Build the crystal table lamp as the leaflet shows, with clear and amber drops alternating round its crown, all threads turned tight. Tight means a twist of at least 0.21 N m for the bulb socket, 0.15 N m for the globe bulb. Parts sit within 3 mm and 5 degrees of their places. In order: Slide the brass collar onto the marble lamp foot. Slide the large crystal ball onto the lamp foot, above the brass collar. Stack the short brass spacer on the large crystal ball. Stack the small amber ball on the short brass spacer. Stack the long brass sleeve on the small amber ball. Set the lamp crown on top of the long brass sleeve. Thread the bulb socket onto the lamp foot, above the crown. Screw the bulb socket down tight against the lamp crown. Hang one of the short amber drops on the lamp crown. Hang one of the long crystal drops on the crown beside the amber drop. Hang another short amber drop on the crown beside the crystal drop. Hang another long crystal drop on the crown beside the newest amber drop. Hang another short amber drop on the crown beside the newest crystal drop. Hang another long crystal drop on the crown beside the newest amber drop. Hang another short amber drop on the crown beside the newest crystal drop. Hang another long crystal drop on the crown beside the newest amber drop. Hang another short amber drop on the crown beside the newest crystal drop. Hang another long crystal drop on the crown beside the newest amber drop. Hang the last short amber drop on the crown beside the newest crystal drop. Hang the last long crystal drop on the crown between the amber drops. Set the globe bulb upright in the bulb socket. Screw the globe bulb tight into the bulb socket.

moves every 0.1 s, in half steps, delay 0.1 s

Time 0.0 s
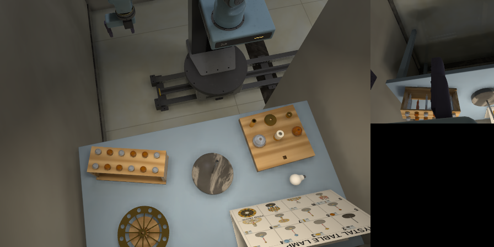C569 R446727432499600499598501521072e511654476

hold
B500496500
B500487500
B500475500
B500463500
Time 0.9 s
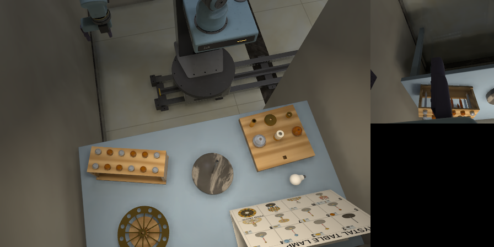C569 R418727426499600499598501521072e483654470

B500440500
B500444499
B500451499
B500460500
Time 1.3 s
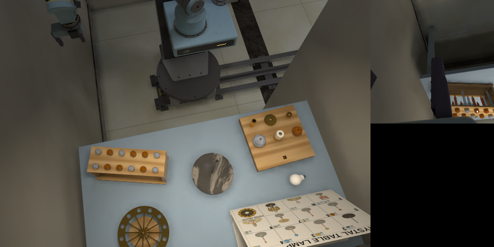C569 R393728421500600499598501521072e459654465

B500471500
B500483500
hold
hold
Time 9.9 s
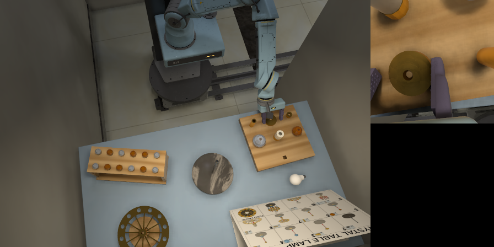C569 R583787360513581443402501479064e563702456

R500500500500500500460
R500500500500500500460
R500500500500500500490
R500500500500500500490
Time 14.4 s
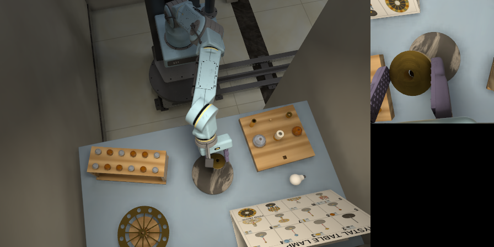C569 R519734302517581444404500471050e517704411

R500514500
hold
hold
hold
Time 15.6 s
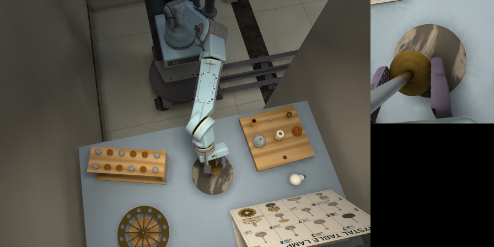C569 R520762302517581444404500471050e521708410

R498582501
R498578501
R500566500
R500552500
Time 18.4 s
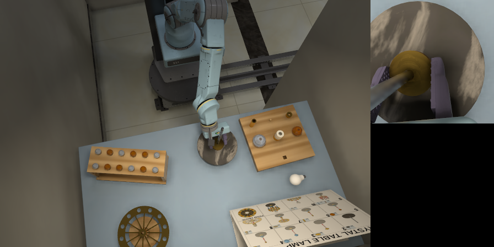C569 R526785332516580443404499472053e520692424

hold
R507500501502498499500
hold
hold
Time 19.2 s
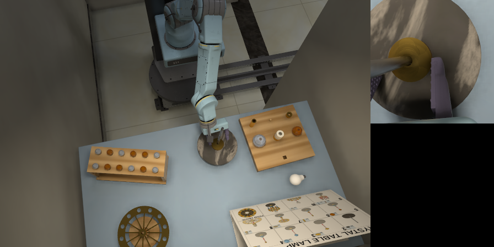C569 R524782338517581444404500471064e517688428

R512462564502490499500
R538460565500486500500
R564464549500484500500
R581468529502484499500
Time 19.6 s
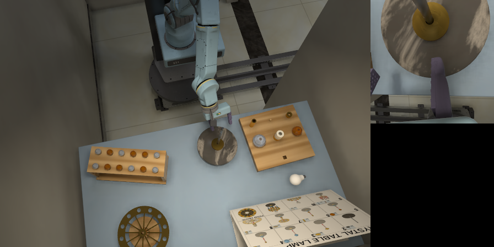C569 R531774351522581446407500462067e516679440

R591474499503484501500
R592480477501482502500
R588490457500482500500
R578496448499484498500
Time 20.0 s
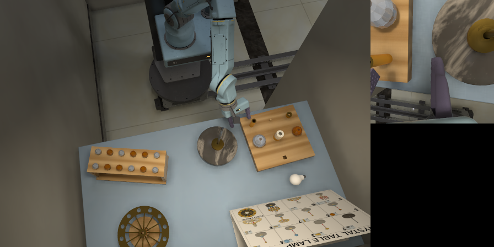C569 R551769347529581450413500450067e528684440

R572502444499486498500
R567506446497486499500
R551506457497488499500
R532504472499492498500
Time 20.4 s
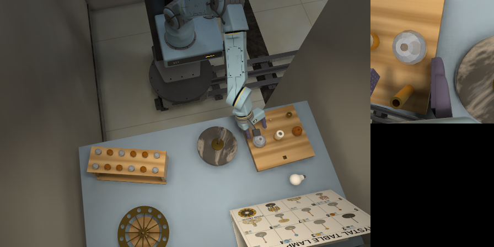C569 R565770336534581452419500442067e535693432

R515502485500496500500
hold
hold
hold
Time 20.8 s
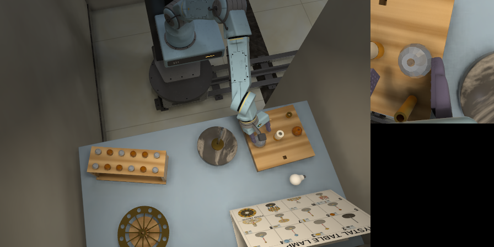C569 R567770334535581453420500440067e536695430

R501516497
R502530495
R503538492
R504536494
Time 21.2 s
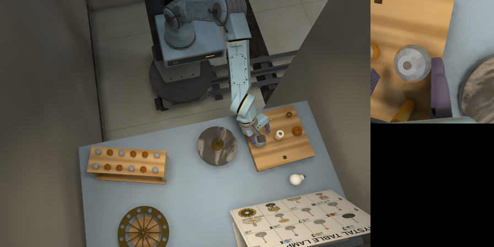C569 R568776333535581453420500440067e536697428

R504532494
R503530497
R503530497
R503526497
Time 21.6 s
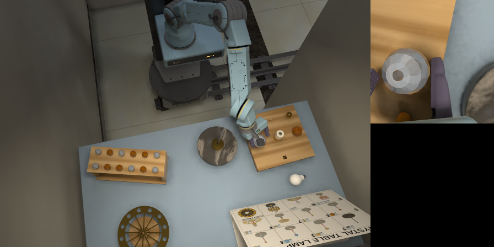C569 R568783332535581453420500440067e537701425

R506516500
R508504503
R506498504
hold
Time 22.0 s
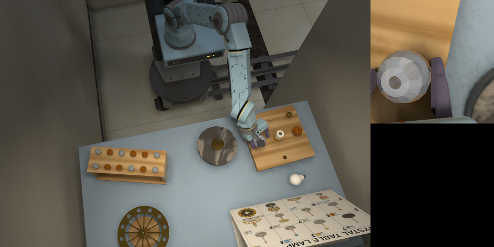C569 R570785332535581453420500440067e537701424

hold
R500500500499500498460
R500500500499500498460
R498500501500500500460
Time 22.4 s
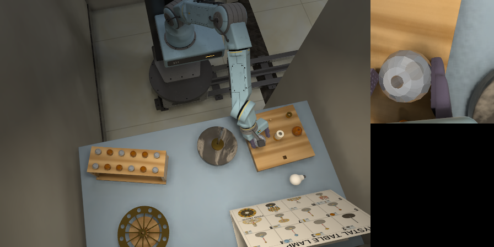C569 R570784332536580452420500441060e537701424

R500500500501500502460
R500500500500500500490
R500500500500500500490
R500500500500500500490
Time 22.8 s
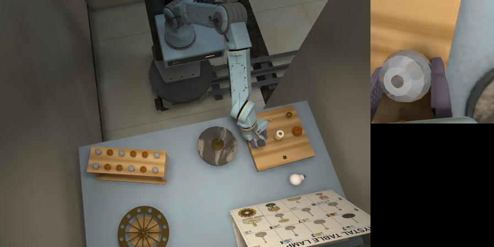C569 R570784332535581453420500440053e537701424

R500500500
hold
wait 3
R500484500
R498466501
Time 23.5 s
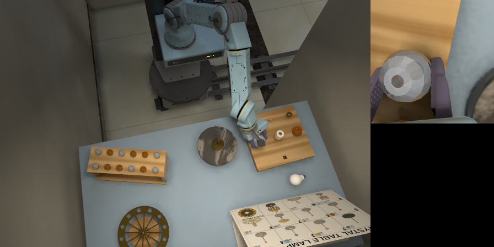C569 R570784332535581453420500440053e537701425

R492444501
R483430505500502500500
R470418510500504500500
R455412517500504500500
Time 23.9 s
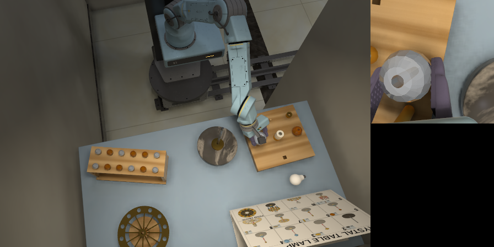C569 R567771333535581452419500441053e535694431

R447412520502504499500
R445414523502504499500
R443416526500504500500
R441416524500504500500
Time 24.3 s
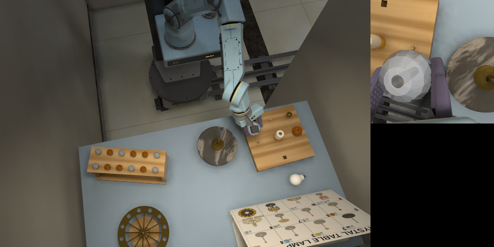C569 R555752338534581451418500443053e528684440

R437420520500504500500
R431424511500504500500
R427432502502504499500
R428444493502504499500
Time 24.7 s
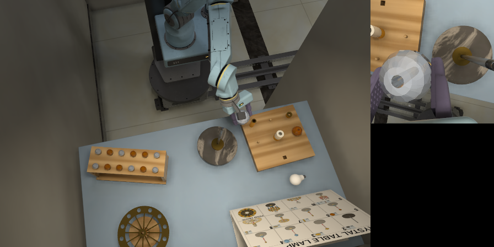C569 R541735341532580450416500446053e519677446

R437460489
R457474490500502500500
R478486494
hold
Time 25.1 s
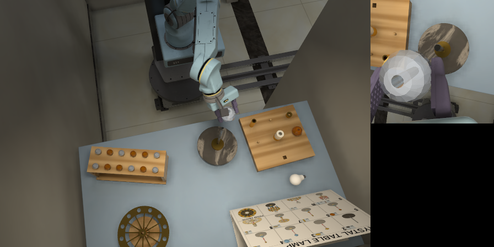C569 R529727339531581450415500447053e515676445

R500500500
hold
hold
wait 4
R497502482
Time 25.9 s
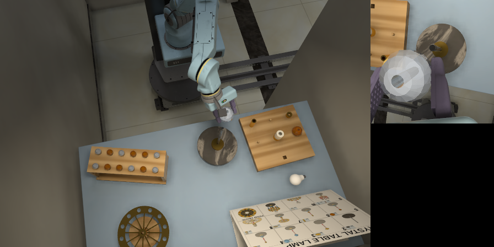C569 R529727339531581450415500447053e515676445

R492504464
R491506456
R492502464
R495508478
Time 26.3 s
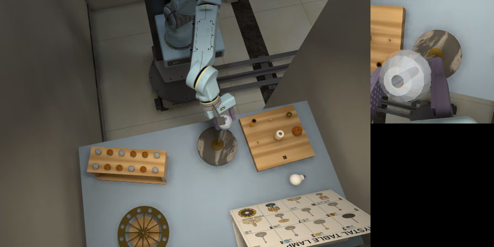C569 R527728331531581450415500447053e516681437

R497514493
R500516500
R501516502
R501516502
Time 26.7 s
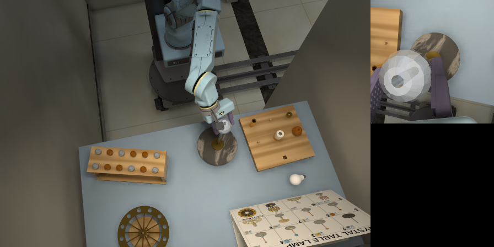C569 R527732330531581450415500447053e516682436

R500514500
R500508500
hold
hold
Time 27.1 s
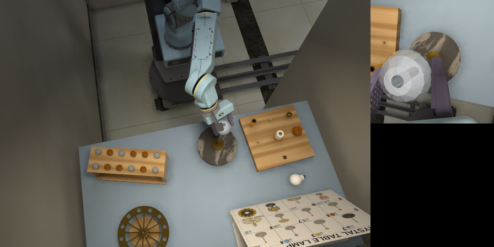C569 R527734330531581450415500447053e516682436

R500522500
R500548500
R500584500
R502622499
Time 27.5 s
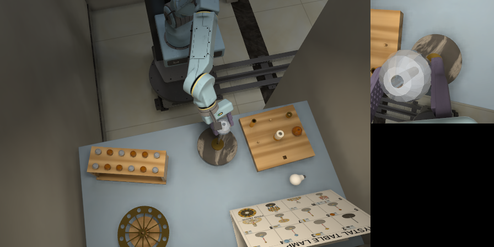C569 R526741330532580450415502448053e516682434

R502602499
R499586503
R502594499
R503584501
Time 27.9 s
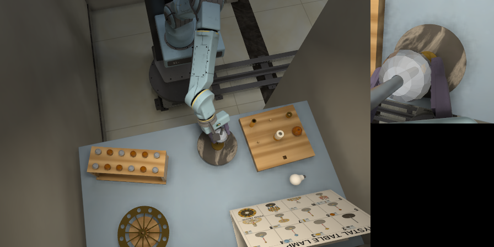C569 R527763330531581450415500447053e517687429

R501576502
R501564502
R501546502
R501530502
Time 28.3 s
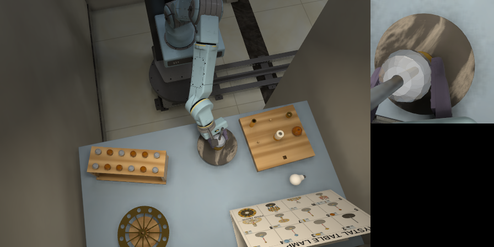C569 R527777330531581450415500448053e516691423

R501514502
R502506499500500500514
hold
hold
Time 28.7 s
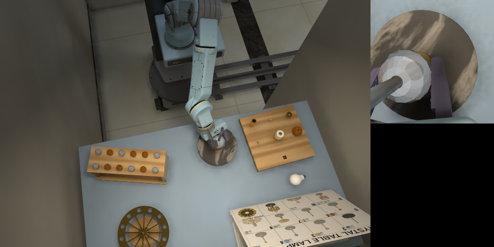C569 R527779330531581450415500448067e516692422

hold
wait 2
R491494510
R479484522
R469472539
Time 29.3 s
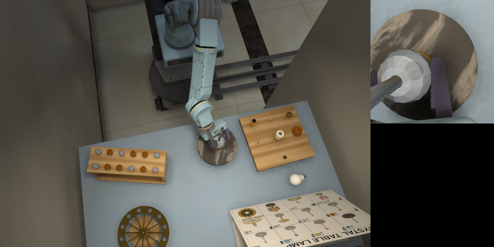C569 R525778331531581450415500447067e514690424

R469466552500500500469
R486462564500496500500
R510462572503490501500
R547472567503488501500
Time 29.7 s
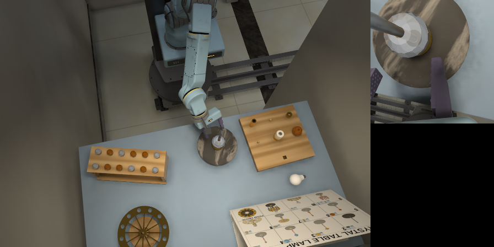C569 R521770344532581450416500445053e510680436

R580482558503488501500
R599492546503486501500
R601498536500486500500
R605502528500486500500
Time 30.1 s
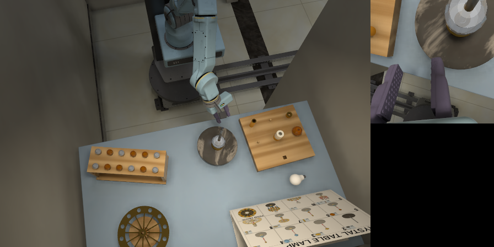C569 R539767356536581455422500437036e515677444

R608504525500486500500
R609508518500486500500
R607512512500486500500
R607514508500484500500
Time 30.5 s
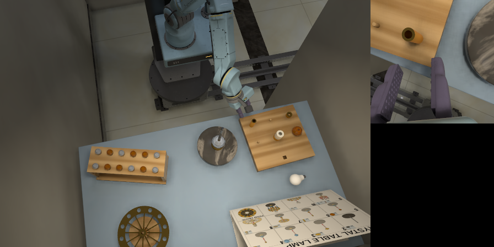C569 R562768361541581459429500429036e525680445

R607514508500484500500
R608514509500486500500
R608514509499486498500
R604512511499486498500
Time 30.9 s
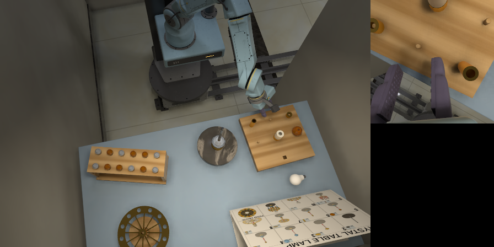C569 R586771362545582464438500422036e538687443

R596510512499488498500
R576508512497490499500
R551506509497494499500
R526502505499496498500
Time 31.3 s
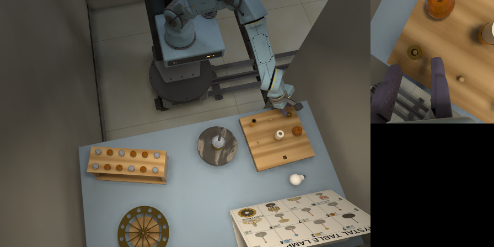C569 R605774365549581467444500417036e546693444

R509500501
hold
hold
R502520499
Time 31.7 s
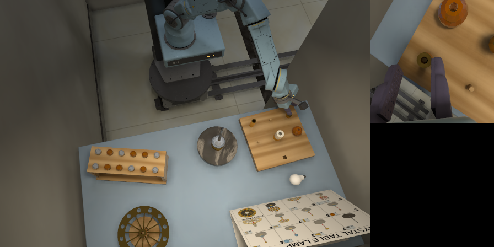C569 R607774365550581468445500416036e547693443

R506540498
R507546495
R507540495
R506536498
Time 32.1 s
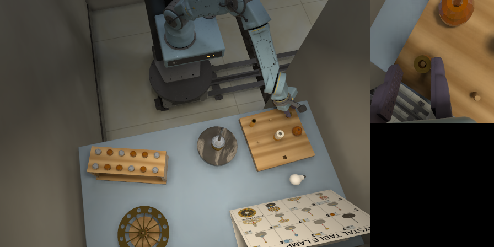C569 R608781365549581468445500416036e548697439

R506532498
R505520502
R507508506
hold
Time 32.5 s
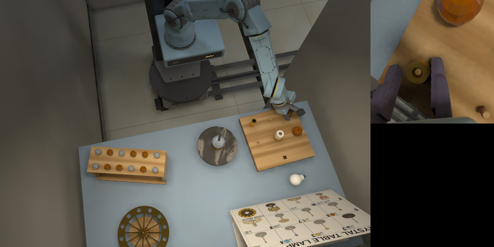C569 R609787365550581468445500416036e549699438

hold
R500498500500500500463
hold
hold
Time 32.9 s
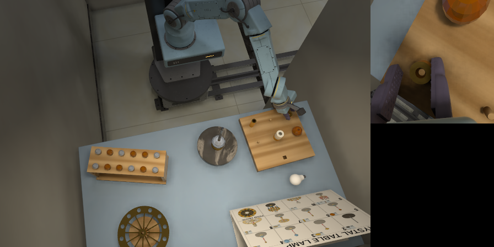C569 R610787365550581468445500416033e549699438

hold
hold
hold
hold
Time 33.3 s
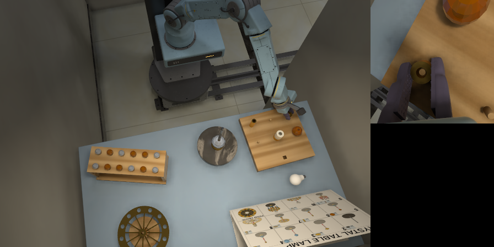C569 R610787365550581468445500416022e549699438

hold
R500484500
R497466499500502500500
R487450495501506502500
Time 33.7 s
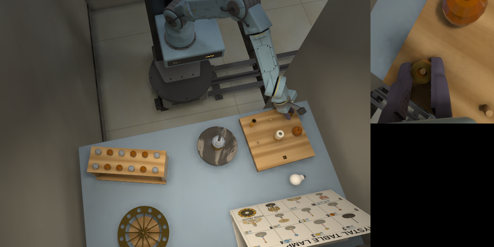C569 R609783365549580467445500417022e549698440

R472440490503510501500
R451432481503514501500
R432430472501516502500
R422434468501516502500
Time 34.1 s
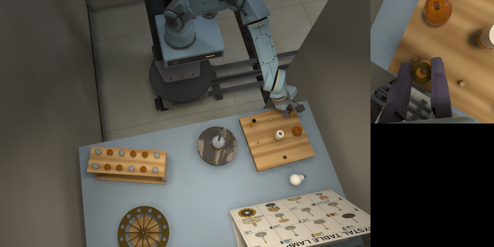C569 R599769361545581464437500422022e545691445

R417438467501518502500
R416444465501518502500
R414444464501518502500
R414446464500516500500
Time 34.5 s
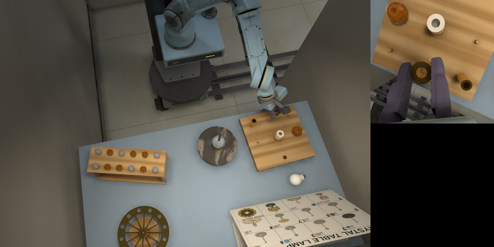C569 R581756353539582459427500431022e538686447

R414448464500516500500
R412450465500518500500
R414448464498518501500
R412446465498516501500
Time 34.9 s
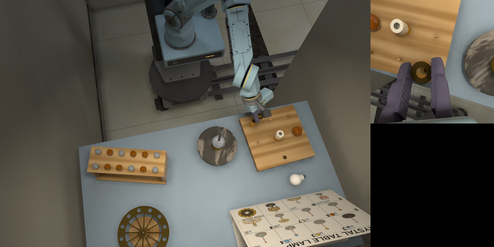C569 R561744345534582453419500441022e531682446

R415448466500516500500
R414446464499518498500
R422452468497516499500
R440464475497512499500
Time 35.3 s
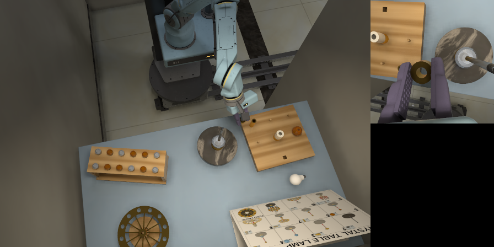C569 R543733338528581449412500452022e525680444

R458474483500508500500
R477486492500504500500
hold
hold
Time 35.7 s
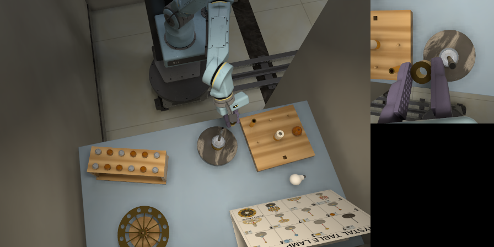C569 R537730336527581448411500455022e523680443

hold
R484502492
R468502485
R463504483
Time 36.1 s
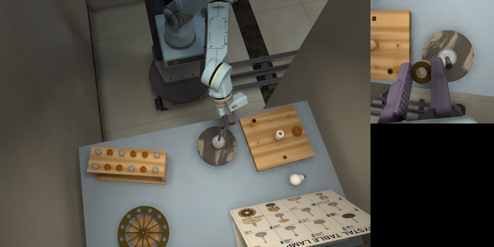C569 R534730334527581448411500455022e522680442

R469504487
R481510491
R492514497
R500516500
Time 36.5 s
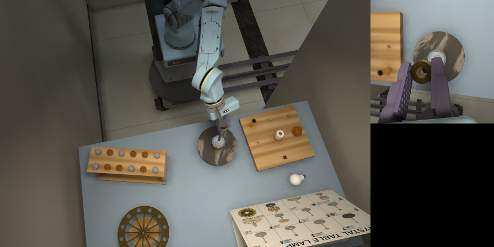C569 R529732332527581448411500455022e520681439

R500516500
R500516500
R500518500
R500510500
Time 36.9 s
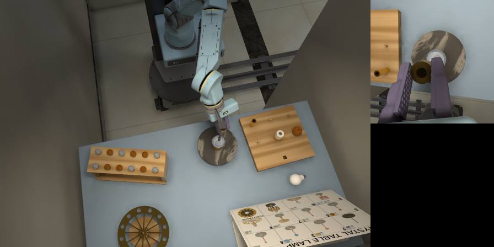C569 R529736332527581448411500455022e521681439

hold
hold
R500520500
R500544500
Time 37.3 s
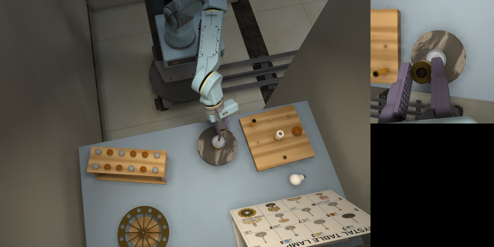C569 R529738332527581448411500455022e521682438

R500564500
R500576500
R500584500
R500582500
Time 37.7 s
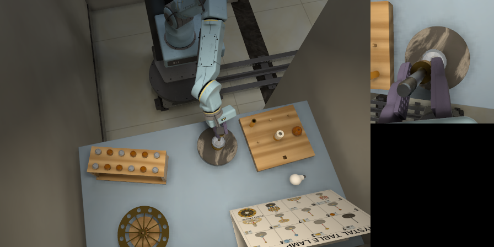C569 R529754332527581447411500455022e521684435

R500570500
R500556500
R498540501
R500528500
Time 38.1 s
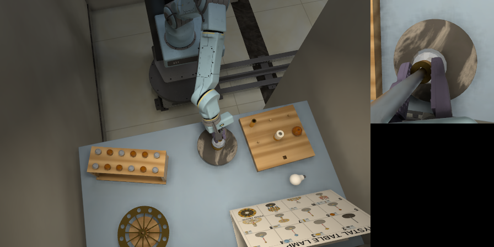C569 R529767332527581448411500455022e521687430

R500514500
R500506500500500500514
hold
hold
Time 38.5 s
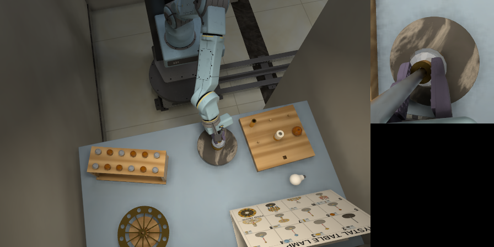C569 R529769332527581447411500455030e521688430

hold
hold
hold
R490492508
R481484521
